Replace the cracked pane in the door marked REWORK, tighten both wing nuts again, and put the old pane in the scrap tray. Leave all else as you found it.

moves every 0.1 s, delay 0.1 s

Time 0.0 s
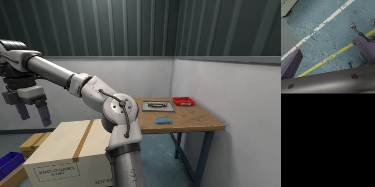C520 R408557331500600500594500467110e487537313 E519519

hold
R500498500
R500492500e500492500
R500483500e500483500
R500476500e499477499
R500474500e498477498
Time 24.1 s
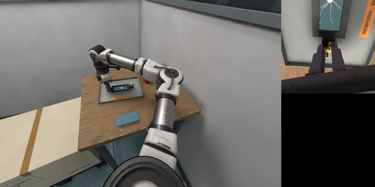C546 R451616375500600500566500425014e529566331 E504545

R499500500500438500500
R499500500500438500500
R500500500500438500500
R500500500500438499500
R500500500500438499500e499507501
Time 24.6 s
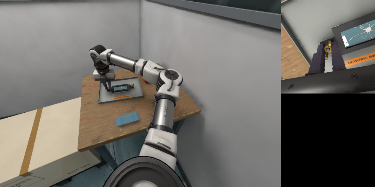C546 R451616375500600500596500527014e529568331 E504545

R500500500500442500530
R500500500500463500500
R500500500501485500500
hold
R500500500500500500500
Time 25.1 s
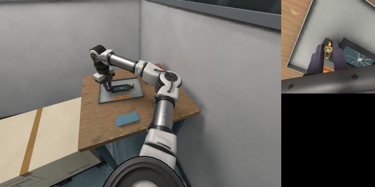C546 R451616375500600500558500582032e529570332 E504545

hold
hold
hold
R500500499500525500500
R500500499500549500500
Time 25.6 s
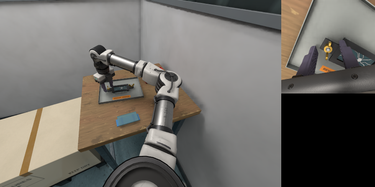C546 R451616375500600500568500573044e529570332 E504545

R500500500500559500500
R500500500500560500500
R500500500500560501500
R500500500500560501500
R500500500500560501500
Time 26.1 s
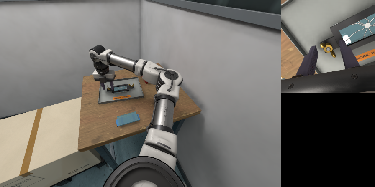C546 R451616374500600500597500474044e529567331 E504545

R500500500500561500500
R500500500500561500500
R500500500500560501500e500499500
R500500500500560501500
R500500500500560501500
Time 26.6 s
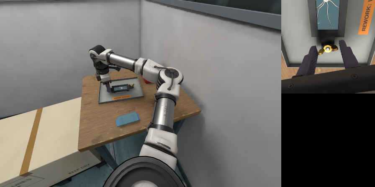C546 R451616374500600500521500402044e529565331 E504545

R500500500500560500500
R500500500500560500500
R500500500500560501500
R500500500500561501500
R500499500500561501500
